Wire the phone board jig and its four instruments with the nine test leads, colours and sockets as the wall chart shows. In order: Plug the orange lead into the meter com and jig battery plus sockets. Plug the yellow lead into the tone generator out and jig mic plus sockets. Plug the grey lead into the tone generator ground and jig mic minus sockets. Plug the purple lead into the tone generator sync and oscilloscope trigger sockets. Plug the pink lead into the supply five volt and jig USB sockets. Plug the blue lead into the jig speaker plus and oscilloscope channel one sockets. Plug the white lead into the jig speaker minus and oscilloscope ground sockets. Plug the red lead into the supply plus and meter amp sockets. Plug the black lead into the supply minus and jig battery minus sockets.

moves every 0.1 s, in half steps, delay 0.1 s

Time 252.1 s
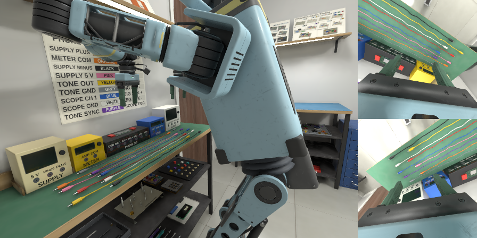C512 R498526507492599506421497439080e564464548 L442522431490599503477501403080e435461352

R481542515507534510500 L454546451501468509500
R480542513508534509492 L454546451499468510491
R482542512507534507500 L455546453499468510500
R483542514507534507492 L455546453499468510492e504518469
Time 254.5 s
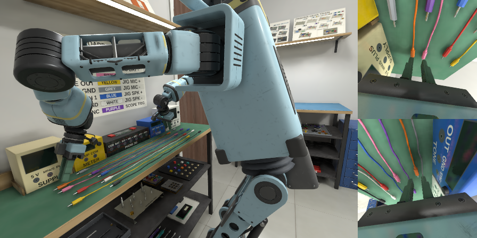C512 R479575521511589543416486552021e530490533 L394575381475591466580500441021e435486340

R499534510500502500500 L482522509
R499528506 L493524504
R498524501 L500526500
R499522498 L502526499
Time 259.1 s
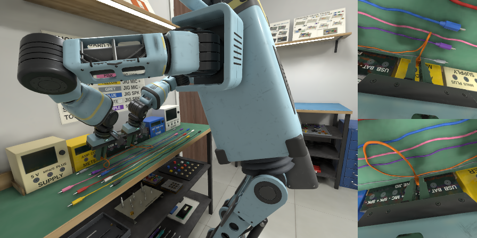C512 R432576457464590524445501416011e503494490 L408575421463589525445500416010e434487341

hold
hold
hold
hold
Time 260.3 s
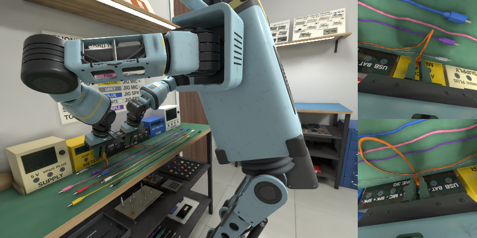C512 R429576459464590524446501416011e503495490 L405575423463590524446501416011e434487344

hold
hold
R497500502 L496500500
R495500503 L492500503
R492500505 L489500505
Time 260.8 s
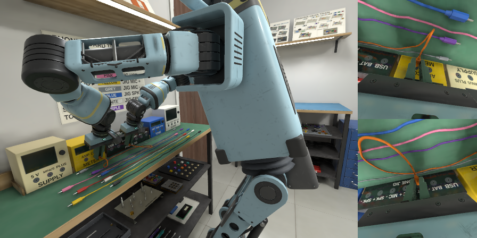C512 R429576459464590523446501416011e503495489 L404575424464590524446501416010e434487344

R488500508 L487502506
R487500509 L485502507
R487500509 L485502507
R485500510 L482502509
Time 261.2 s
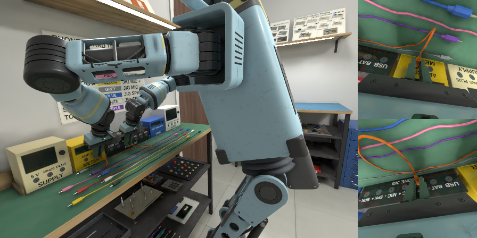C512 R428576460465591523446501416011e503495489 L403575425464590524446501416010e433487346

R482502512 L480502510
R480502513 L479502511
L482502509
R487500509
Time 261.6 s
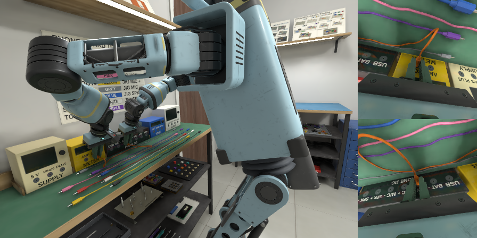C512 R427576460465591523446501416011e503496488 L402575425464590524446501416011e433487347

hold
hold
R492500505 L491502504e499496503
R498500504500500504513 L496502500502500503513
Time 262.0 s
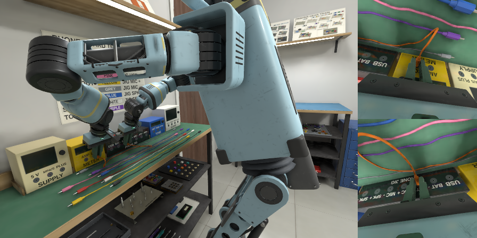C512 R427576460465591523446501416011e503496488 L402575425464590524446501416010e433487347

R499500503 L497502499
L500502500
hold
R502496496 L502494499
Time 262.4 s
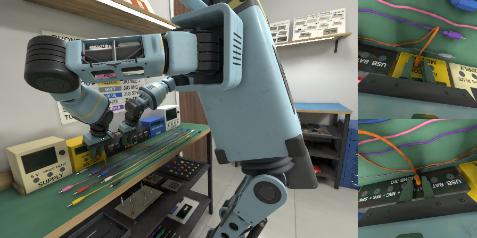C512 R426576461464590523446500416024e503495489 L402575425463590524446501416023e433487346

R508474495 L507474496
R518452495500504500500 L513452487500496500500
R539454506500516500500 L517452470500484500500
R559472517500528500500 L517466456500472500500
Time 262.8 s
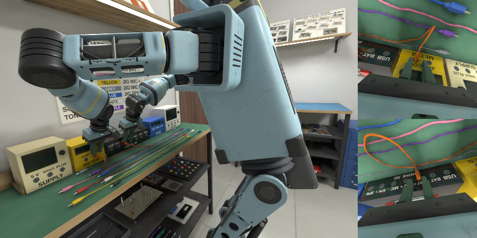C512 R430569460464590524444500417024e503491492 L403568423462590523449501414023e434484343

R563486528500534500500 L513484451500468500500e509492473
R563496531499536498500 L510494453500466500500
R564502533499536498500 L509500451499464498500
R564502533500538500500 L509502451497464499500
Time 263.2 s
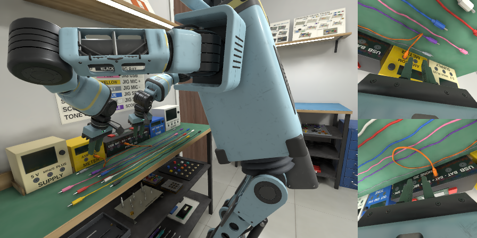C512 R445567467473590533423500437024e506485501 L407565411458590512475501403023e436483335

R564500533502538499500 L509500451498464501500
R564500533501536497500 L511500450500464500500
R563502531499536498500e514490529 L509500451499466498500
R563502531500536500497 L509500451499466498497
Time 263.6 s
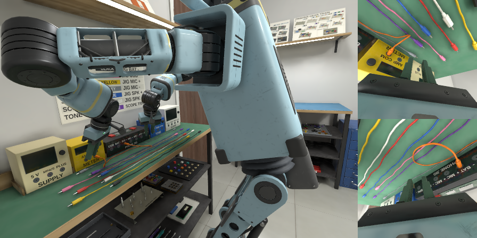C512 R459567474483590539408500460024e509484508 L409565400457590500501501400023e438484330

R563500531500536500500 L509500451500464500500e509498480
R563500531500536500500 L509500451500464500500e508494483
R563500531499536498500 L510500453500466500500
R564502530499536498500 L512500452500466500500
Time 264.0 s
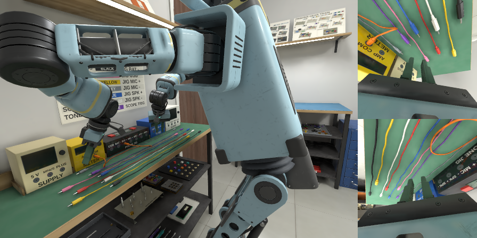C512 R472567480492590542401500483021e513483513 L411565391458590490525501403020e440484327

R563500531500536500500 L511500450500464500500
R563500531502536499500 L509500451499466498500
R563500531501536497500 L509504451499466498500
R563502531499536498500 L509508451500464500500
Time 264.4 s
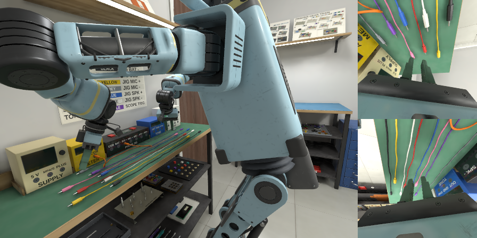C512 R487566487506590543401500514021e520484523 L413565379463591479552501415020e443485320

R564508533500536500500 L511514450500464500500
R564514533500536500500 L509520451500466500500
R564524530500536500500 L509528451500466500500
R562534529500534500500 L510534453500466500500
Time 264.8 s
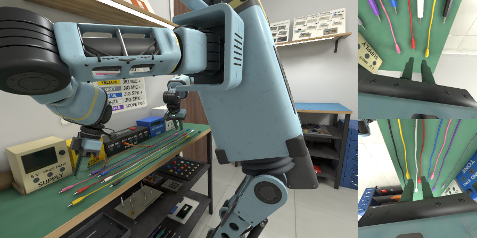C512 R502569494517590539409500541021e528487531 L415570368470591470573502432020e446487316

R550538525500528500500 L508534461500472500500
R536534519500522500500 L506526472500480500500e502504499
R521520510 L504514483498488501500e498498504
R507506503499504498500
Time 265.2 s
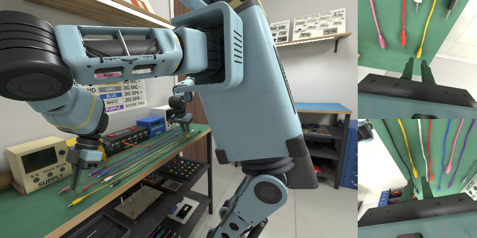C512 R510576498523590536417500555021e534491536 L417576361475591465583502445020e447488315

hold
hold
R500518500500500500497 L502518503501502497497
R503534501500500500497 L503534505501502497497
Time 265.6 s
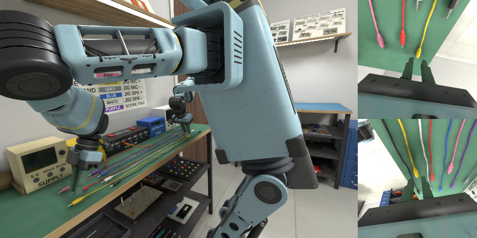C512 R510578498524590535417500556021e534492536 L417577362476591466583501445017e446489316

R503538501 L501538502
R500528500e494512494 L498530501
R500520500 L500520500
R500510500 L500510500
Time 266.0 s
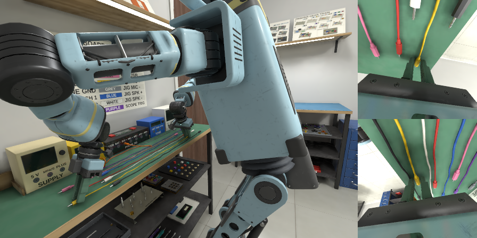C512 R510584498524590535417500556018e533495534 L417583362476591466583501444017e445491318

hold
hold
R500508500498502501483 L502506499502500499483
hold
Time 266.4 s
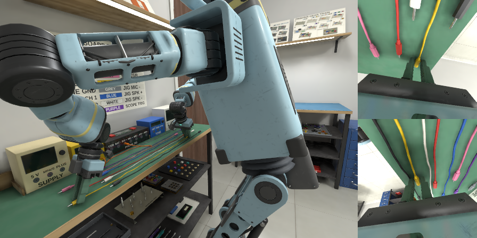C512 R511584498525590535417501556012e533495534 L417583362476591466583501444012e445491318

R495508503
R495508503501500502500
R488498493501498502500 L505496508
R480482477 L520480523
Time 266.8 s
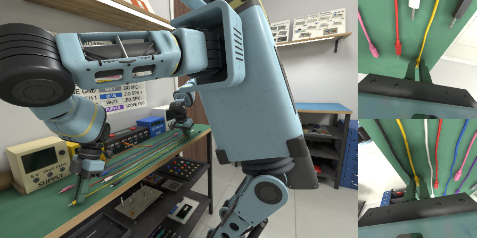C512 R510583498525590535417501556011e532495534 L418583362476591466583501444011e445491318

R472466471499490503500 L524456541500508500500
R469458485500474500500 L524436559500520500500
R466460498500464500500 L519434574498530501500
R466464506500462500500 L514444581498534501500
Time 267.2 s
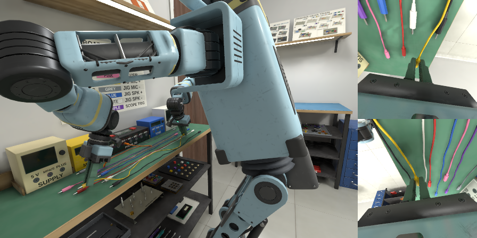C512 R504576494520591538411501545011e529492532 L422573372472591469577502436011e444489320

R466470510500462500500 L514464584499536498500
R464472511500462500500 L514484584500538500500e472492561
R466478510502462499500 L515496583500538500500e474496567
R466482510503462501500 L515500583500538500500e477500565
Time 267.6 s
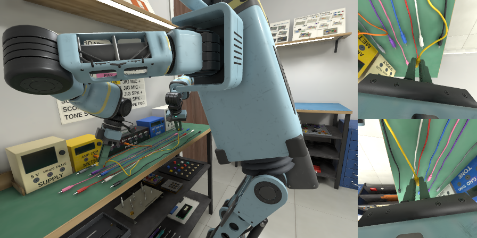C512 R496569496506590542401501514011e527484531 L426566393463590478553501415011e437487335

R466488510501462502500 L514502584500538500500e480502565
R465492508500462500500 L514502584500538500500e483498566
R466496510500462500500 L515502586502538499500
R466498510500462500500 L514502584503538501500
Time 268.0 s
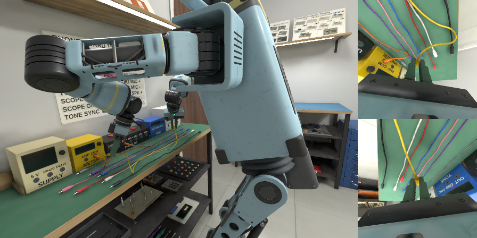C512 R488567498494590543401500484011e528480531 L429566412459590489526501404011e433487349

R466500510500462500500 L515502583501538502500
R466500510500462500500 L515500583500538500500e495498563
R466500510500462500500 L514500584500538500500e497494562
R466500510500464500500 L514500584501538502500e499496558
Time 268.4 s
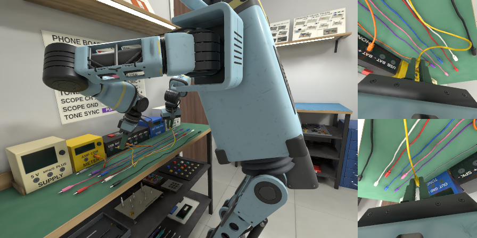C512 R481567500482590539410501456011e529478532 L432566430457590502497500400011e432487363

R466502510500464500500 L515502583501538502500e503500556
R466500510501462502500 L514500584500538500500e506500553
R466500510499462503500 L514500584502538499500e508500552
R466502510500462500500 L515502583502538499500e508500549
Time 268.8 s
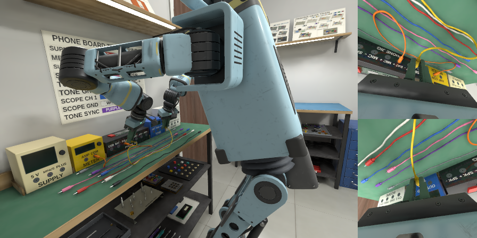C512 R473568503471590532426500433011e531476534 L436566449459590514469500405011e433487375

R466508510500464500500 L513508580501536502500e508504549
R463516512500466500500 L506518575501532502500e512510547
R470532512500474500500e504532507 L500532555502522499500
R478540510e503546505 L492540529502510499500
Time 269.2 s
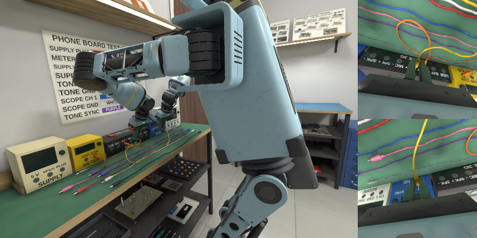C512 R465571505464590524445500416011e532479535 L437570465462590524448501415011e435489385

R492538505e498538501 L493538507
R496514500 L494514502
hold
hold
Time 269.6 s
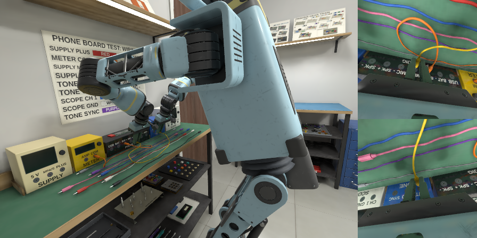C512 R464576506463590524446500416011e532484535 L436575466463590524447501415011e435492387

hold
R498502501499500498500 L498502501
R495500503 L495502503498502501500
R491500504 L493500504
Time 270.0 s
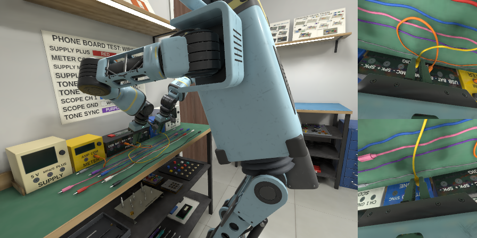C512 R464576506464590523446500416011e532484535 L435575466463590524446500416011e436492387

R488500508 L490500507
R488500508 L488500508
R490500507 L488500508
R493500504
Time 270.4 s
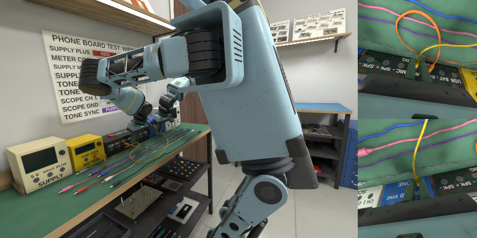C512 R461576508464590523446500416011e531484534 L433575468463590524446500416011e436493388

hold
hold
hold
R495498503 L493498504
R492498505 L490498507
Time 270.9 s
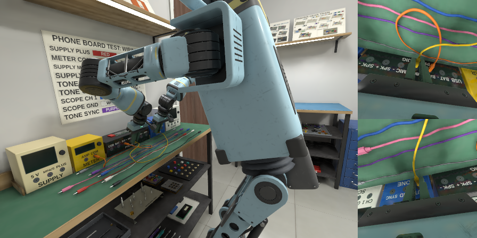C512 R461576508465591523446500416011e531484534 L433575468463590523446500416011e436493388

R488498508 L487500509
R487498509 L487500509
R487498509 L485500510
R485498510 L482500512
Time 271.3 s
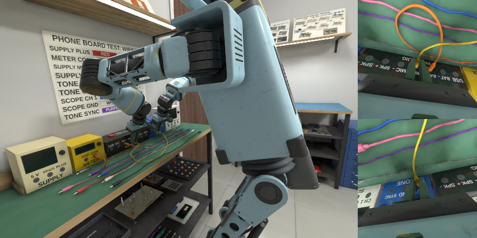C512 R460576508465591523446500416011e530484533 L432575468464590523446500416011e436493388

R482498512 L478500514
R478498514 L476500515
L480500513
hold
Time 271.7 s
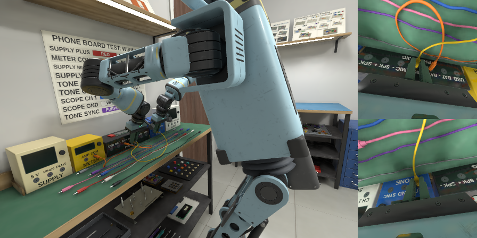C512 R459576509465591523446500416011e530484533 L431575469464591523446500416011e436493389

hold
R492500505 L489500505
R495500503501500502512 L496500500505500504512e500494496
L498500501
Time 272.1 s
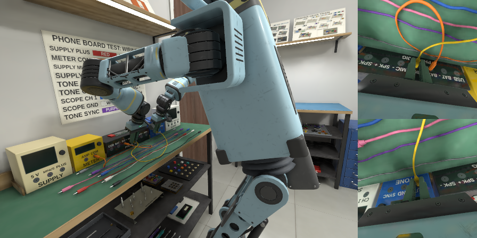C512 R458576510465591523445500416020e530484533 L431575469463590524446500416016e436492388

R500502500
R504502500501500502500
R503494501 L501492497
R508474497 L506470494
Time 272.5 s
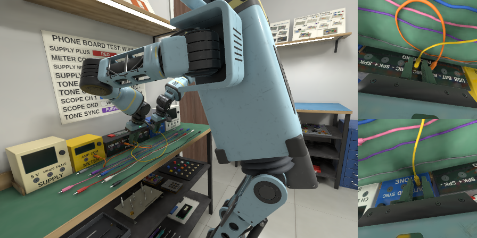C512 R458576510465591523446500416023e530484533 L431575469463590524446500416023e436492388

R514452496500504500500 L509448485500496500500
R527452509502514503500 L494452461504484502500
R535466525503526505503 L473470436505472504500e486480449
R537482535504532507500 L459486426506466506500e488490444
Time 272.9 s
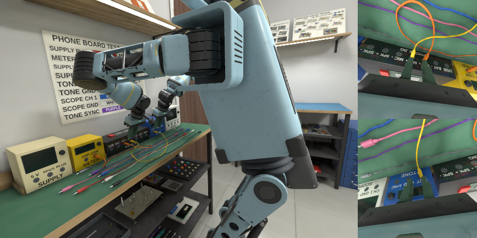C512 R464567512465589528437500422026e535478536 L430566461459588522456502410023e434487380

R535492539506534506500 L453494428508462505500e489498443
R538502540506534506500 L455502427508462505500e493504445
R539500539506534506500 L456500424507464507500e496504446
R539500539508534505500 L462500422505464508500e497504447
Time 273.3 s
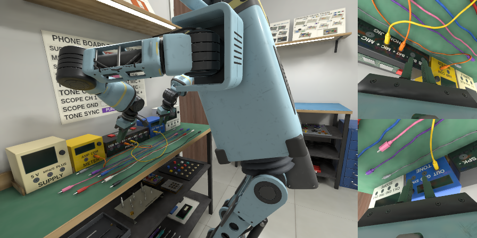C512 R472566520470586540419499441026e539479540 L419565444450585514483506402023e432487367

R541502538507532503503 L465502420504464507500e498506449
R539504539507532503500 L463500421504464507500e501504450
R533504540509534503500 L463498424504464509503e503504453
R529512545508534502500 L457504426504462509500e504506459
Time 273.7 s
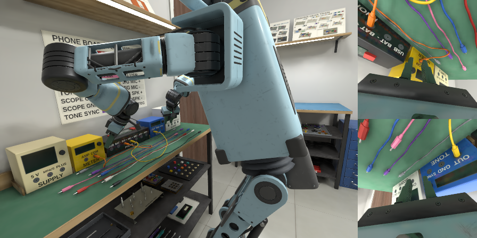C512 R480567529479583552407500463029e542480541 L412565427443582502510510401026e432488356

R524518549508534502500 L449510433503464508500e504508469
R521526551508534502500 L446520435503464508500e504512476
R520534546508532502500 L447534437501466509500e504522483
R518530539507526500500 L456538447501472509500e503524491
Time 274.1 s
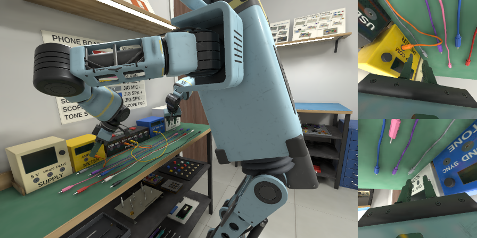C512 R485571539491580560401500485029e542484541 L402568414439579490533513407026e433490351

R513524527504518500500 L468534461502478506500e503520498
R507514515503510501500 L481522479499488503500
hold
L502500499500500500500
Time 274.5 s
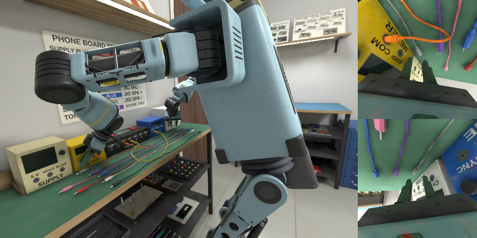C512 R487576543498578563400500497029e541488541 L396575407439577482545515412026e433494350

R500500500500500500500
R500502500500502500503 L498502501500500500503
R500510500500508500500 L499512506501498502500
R501520497500512500500 L498520508501496502500
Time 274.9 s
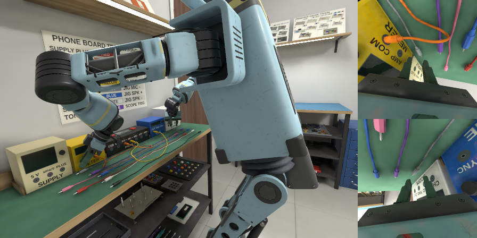C512 R487576543500578563400500500032e541489540 L396575407438577482545515412029e433495351

R499524498500510500500 L499524506
R500524500500506500500 L499522503
R500526500 L500520500
R500522500 L500518500
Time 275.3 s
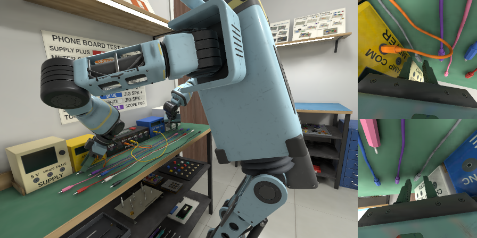C512 R487582543504578563400501505032e538493538 L395580408438576481546515413029e433498353

R500516500 L500514500
R500508500 L501508502
R500506500 L501506502
hold
